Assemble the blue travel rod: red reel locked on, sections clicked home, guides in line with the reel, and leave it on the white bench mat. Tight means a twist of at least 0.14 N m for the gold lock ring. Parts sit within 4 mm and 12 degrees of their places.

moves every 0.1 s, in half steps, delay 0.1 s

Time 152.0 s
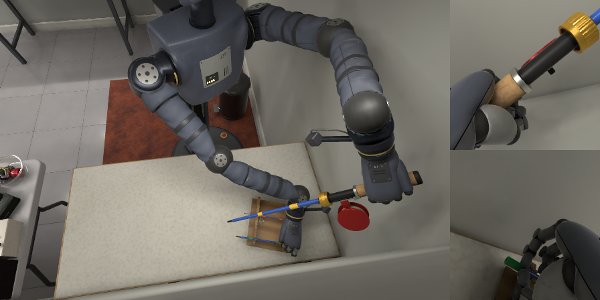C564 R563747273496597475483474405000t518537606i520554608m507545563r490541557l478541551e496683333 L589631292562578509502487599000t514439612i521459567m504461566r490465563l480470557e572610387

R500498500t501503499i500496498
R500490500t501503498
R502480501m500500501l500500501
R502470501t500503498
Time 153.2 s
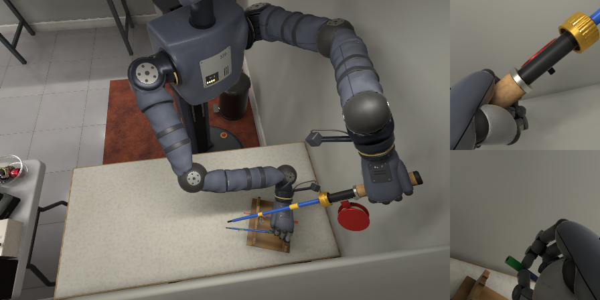C564 R549725283503589454490455411000t518536606i519554608m507545563r490543556l478542551e468682314 L589631292562578509502487599000t514439612i521459567m504461565r490465563l480470557e572610387

R396474549469488486500e400502471
R393472540470490482500i501490494e401498477
R391472530470494476500t501510495e401492482
R391470518473498471500e397496493
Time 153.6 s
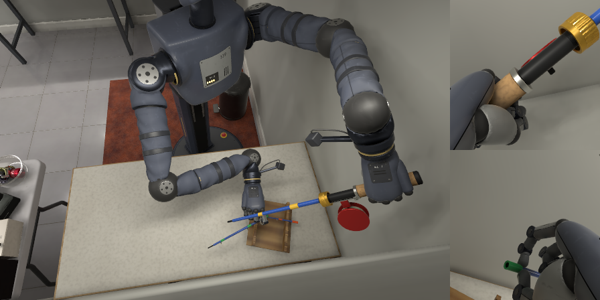C564 R527718292518575436491437423000t518537606i521553608m507545562r490543556l478542551e447682309 L589631292562578509502487599000t514439612i521459567m504461565r490465563l480470557e572610387

R393468507474500466500e387510507
R400464492476506463500e385522522
R412464479479512460500e397524532
R428464466480516459500e420520534
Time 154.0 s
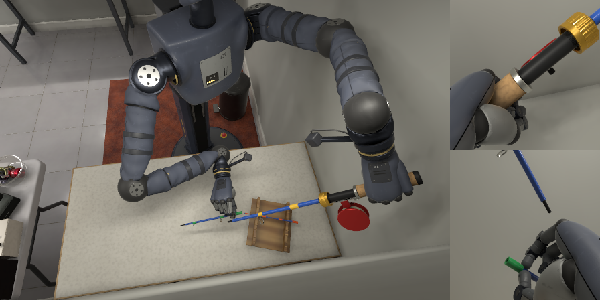C564 R505709292533555424471429436000t517536606i519553608m507545562r490543556l478542551e423685313 L589631292562578509502487599000t514439612i521459567m504461566r490465563l480470557e572610387

R445462460482518460500e445518529
R468466464485516466500e472520523
R488472474488514474500e494522516
R499482486492510485500t503509495i502491494e506516508
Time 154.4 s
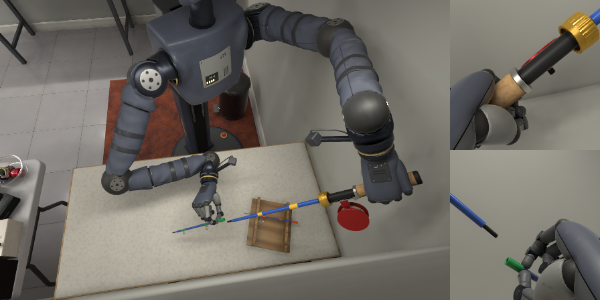C564 R495700284536536414445434449000t517536606i519553608m507545562r490543556l478542551e415690318 L589631292562578509502487599000t514439612i521459567m504461565r490465563l480470557e572610387

Rt503507497i501494496e503506503
R500500500498500499500t503505498i501495497
Rm500500501
Rl500500501
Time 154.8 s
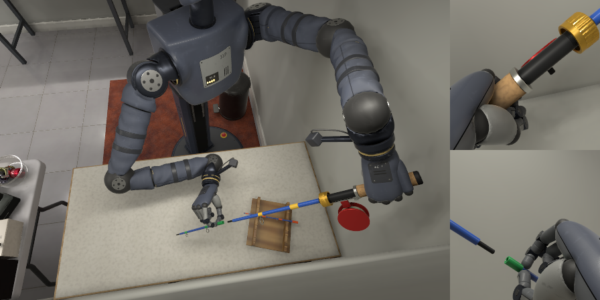C564 R495698282535532412441435452000t519536607i519553608m507545562r490543556l478542551e416691319 L589631292562578509502487599000t514439612i521459567m504461565r490465563l480470557e572610387

R503500500499502502500r500500501
R506498500e509508502
R510494501499504502500e512514505
R511492502497506500500e516516506
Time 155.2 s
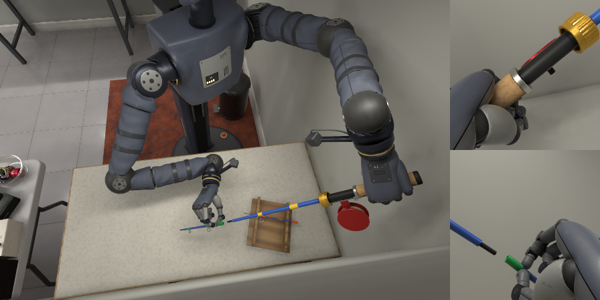C564 R496697282533532411441434454000t519536607i519553608m507545563r490543557l478542552e417693320 L589631292562578509502487599000t514439612i521459567m504461566r490465563l480470557e572611387

R510492501497506500500e516514506
R507494501e509512505
R507496501e506510505
R507496501499500502500e503508505
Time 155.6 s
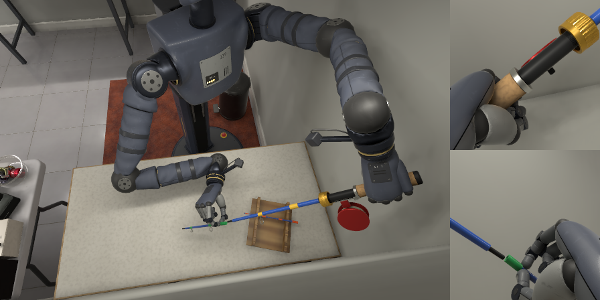C564 R498695282531531410440433456000t519536607i519553608m507545563r490543557l478542552e420696321 L589631292562578509502487599000t514439612i521459567m504461565r490465563l480470557e572611387

R504496501e503508505
R506494502t500505497l501499500e505510507
R509494502t500506497i501494497e505510507
R507494501t500507496i501493496r500500499e505508507
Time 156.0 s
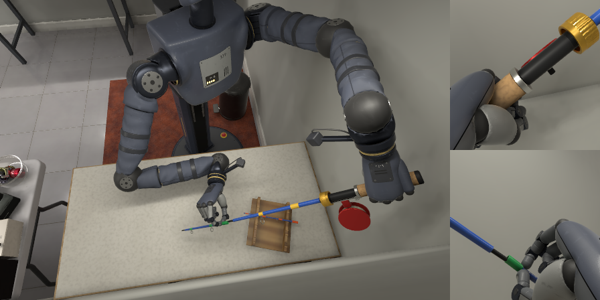C564 R499694282530531410440433457000t518536607i519554608m507545563r490543557l478542552e421699323 L589630293562578509502487599000t514439612i521459567m504461566r489465563l480470557e572610388

R504496501t502508496i502492495l500500499e505506504
Rt503509495i502491494
Rt503510495i502490494
Ri501490493m500500499
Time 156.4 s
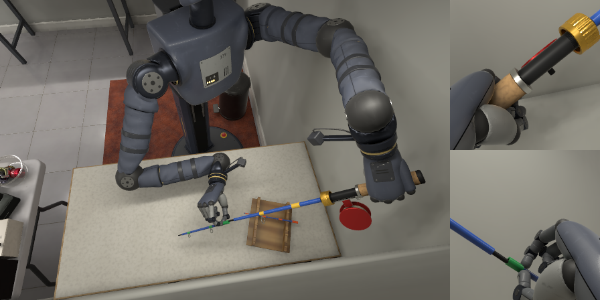C564 R499694282530531410440433457000t518536607i519554609m507545563r490543556l478541551e421700324 L589630293562578509502487599000t514439612i521459567m504461566r489465563l480470557e572610388

hold
R502502501
R496506502e493504508
R492508501e489508512
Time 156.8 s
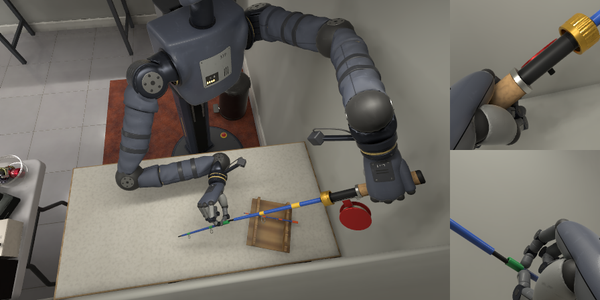C564 R499694282531531410440433457000t518536607i520554609m507545562r490543556l478541551e420700325 L589630293562578509502487599000t514439612i521459567m504461566r489465563l480470557e572610388

R489510501e488508514
R492508501t501508496i500492495e492506509
R497506500t501505497i500494496
Ri500495497
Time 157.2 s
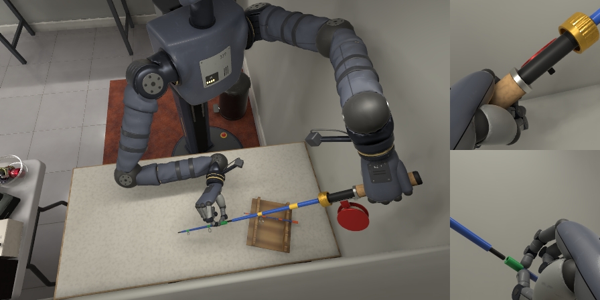C564 R497696282531531410440433457000t519536607i519553609m507545562r490543556l478541551e418702327 L588631292562578509502487599000t514439612i521459567m504461566r489465563l480470557e572611387

Rm500500501
Rt501505498
Rl500500501
hold
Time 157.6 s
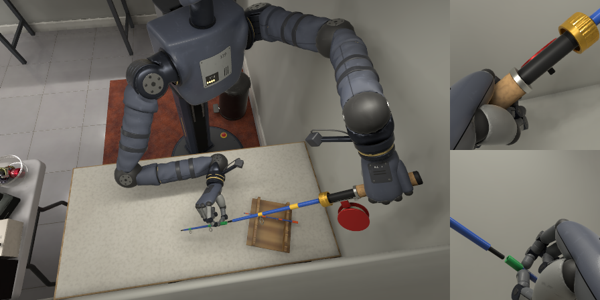C564 R497696282531531410440433457000t519536607i519553608m507545563r490543556l478541551e418702327 L589631292562578509502487599000t514439612i521459567m504461566r489465563l480470557e572610387

R496500502
hold
R499502502
hold
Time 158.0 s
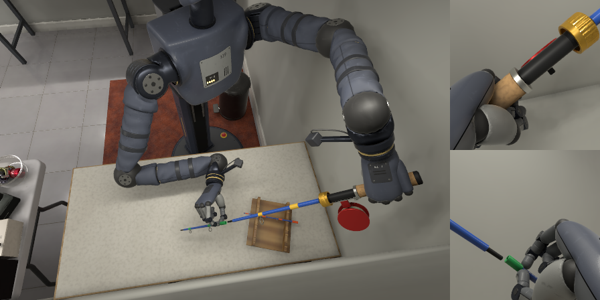C564 R497696282531531410440433457000t519536607i519553608m507545563r490543556l478541552e418702327 L589631292562578509502487599000t514439612i521459567m504461566r489465563l480470557e572610387

hold
R502502501500496503500
R503500500498494506500e489498504
R503500500496492507500
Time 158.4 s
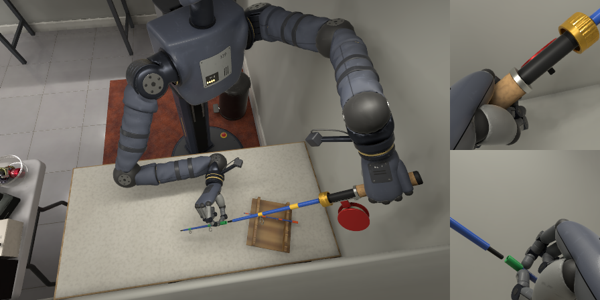C564 R497696282532531411443431456000t519536607i519553608m507545563r490543556l478541552e417701328 L589631292562578509502487599000t514439612i521459567m504461566r489465563l480470557e572610387

R504500501498492506500e489502506
hold
hold
hold
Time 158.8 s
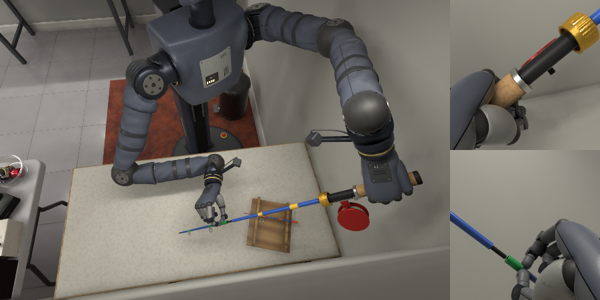C564 R498695283534531411446429454000t519536607i519553608m507545563r490543556l478541552e415702329 L589631292562578509502487599000t514439612i521459567m504461566r489465563l480470557e572611387

hold
R500500500499500502500
R503498500
R504498501499500502500
R504498501e505508507
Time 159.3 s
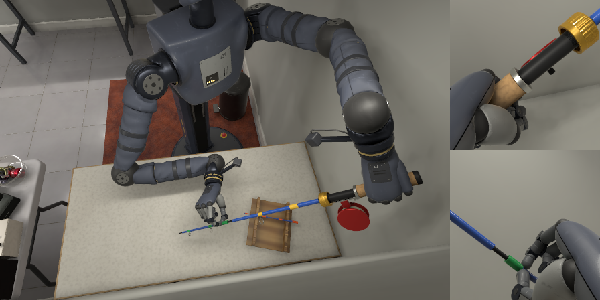C564 R498695282534531411447428455000t519536607i519553608m507545563r490543556l478541552e416702328 L589631292562578509502487599000t514439612i521459567m504461566r489465563l480470557e572611387

R507496501e505514512
R507494501t499505497l501500500e508510509
Re505504504
hold
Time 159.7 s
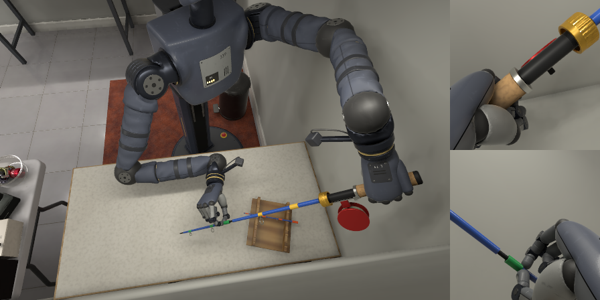C564 R500693282534531411447428455000t519536607i519553608m507545563r490543556l478541551e417704331 L589631292562578509502487599000t514439612i521459567m504461566r489465563l480470557e572610387

hold
hold
R506496502498502496500t500507497i501493496
R510492504498504493500t500508496
R513490503498504496500
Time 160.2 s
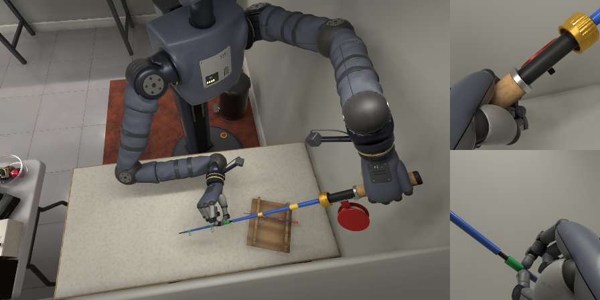C564 R500693283534529411445429456000t519536607i519553608m507545563r490543556l478541551e419705331 L589631292562578509502487599000t514439612i521459567m504461566r489465563l480470557e572610387

R513490501
R513490501l500500499
R511488502
R514486502t501509495i502491494
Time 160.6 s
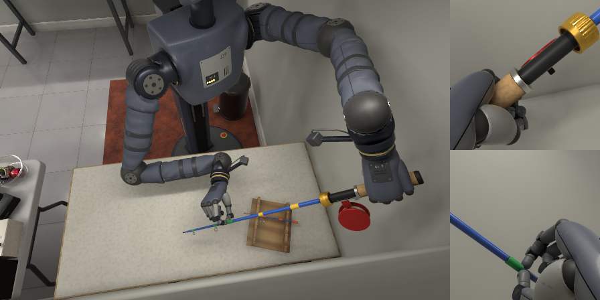C564 R503691283533529410444429457000t517536607i519553609m507545563r490543556l478541551e422706331 L589630293562578509501487599000t514439612i521459567m504461566r489465563l480470557e572610388

R516484503t502511494i502489493e519508503
R517484505t504513493i503488492e519512509
R517486505t505515492i503487491e520512507
R516486503t506516490i503485490m500500499e518508500
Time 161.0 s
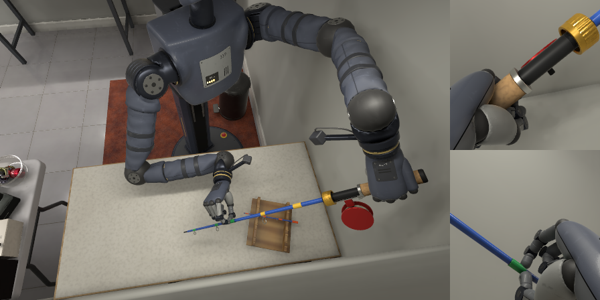C564 R505689283532529410444429457000t514536607i519554609m507545563r490543556l478541551e425708332 L590630293561579509501488599000t514439612i521459567m504461566r489465563l480470557e572610388

R514486502t507517489i504485489e517502496
R513486503t505517490
R510488504
R503496503
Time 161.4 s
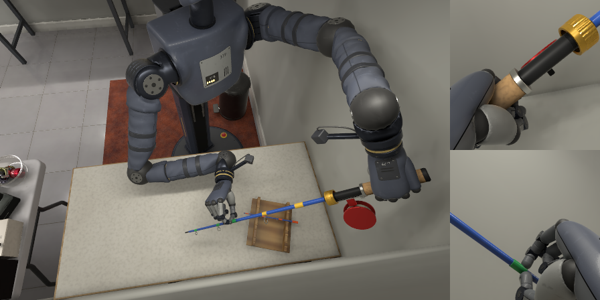C564 R506688283532529410444429457000t514536607i519554609m507545562r490543556l478541551e426709332 L591629293561579509501488599000t514439612i521459567m504461566r489465563l480470557e572610388

R493506502
R489512501
R487514499
R487514499
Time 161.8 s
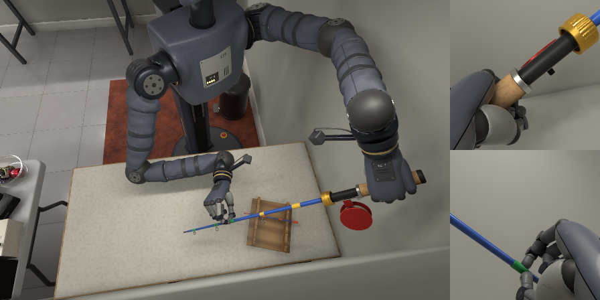C564 R504689283533528410444429457000t515536607i519554609m507545562r490543556l478541551e423709333 L589631293561578509502487599000t514439612i521459567m504461566r489465563l480470557e572611387

R489514501t504515491i503486490
R489512501t502510494i502490493
R489512501t501511494i502489493
Rt501513492i502488492
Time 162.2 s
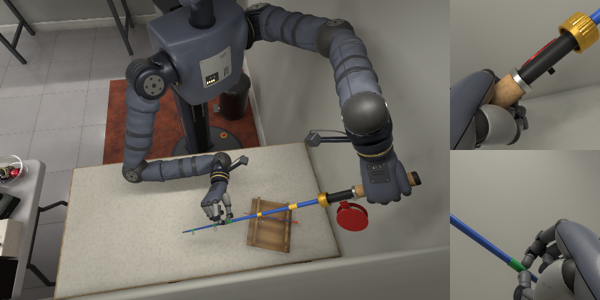C564 R502691283533528410444429457000t518536607i521554609m507545562r490543556l478541551e420708334 L588631292562578509502487599000t514439612i521459567m504461566r490465563l480470557e571611387

Rt501514491i501487491
Rt501516490i502486490
Ri504485490
Rt500512493i503488493
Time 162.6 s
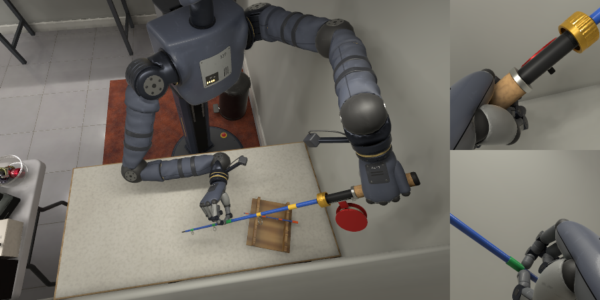C564 R502691283533528410444429457000t518536607i519553608m507545562r490543556l478541551e420708334 L588631292563578509502487599000t514439612i521459567m504461566r490465563l480470557e571611387

R497504500t500504498i501496498
R500504500t500499500i500501500
R502502501t500498500i500502500
R503498503t499496500i499504500
Rt499495500i499505500
R499500504t500495500i499508500m500499505r500498503l500499503
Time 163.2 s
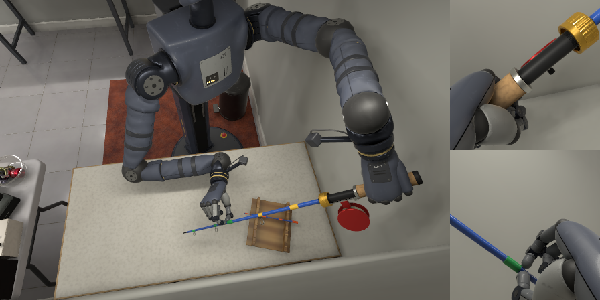C564 R502691283533529410444429457004t518532607i518557608m507545562r490543556l478541551e421709334 L589631292562578509502487599000t514439612i521459567m504461566r490465563l480470557e572610387

R496500507t500498500m500498507r500497504
R495498512m500499508r500500505l501498506
R492494525m499500506r500499503l501499503
R490492536502498501500m499500505r500500502e491508516
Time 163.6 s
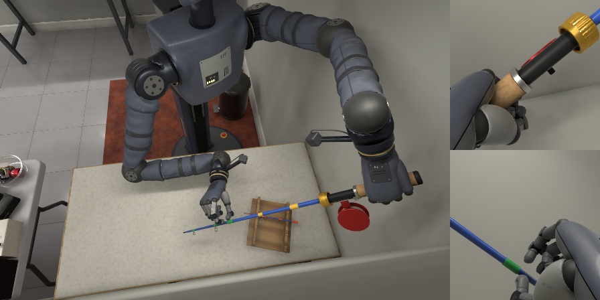C564 R501690285533529410444429457009t518530607i518563608m507543570r490541561l478539555e420709335 L589631292562578509502487599000t514439612i521459567m504461566r490465563l480470557e572610387

R500498548508488507500i500500499m500500502r500500502l500500502e486514525 L497502503497498503500
R515508553517478515500m500500502r500500502 L495502503495498506500
R541526541523470520500r500500502 L493502505495496506500
R565540525524468524500r500500502l501500502 L495502506495496506500
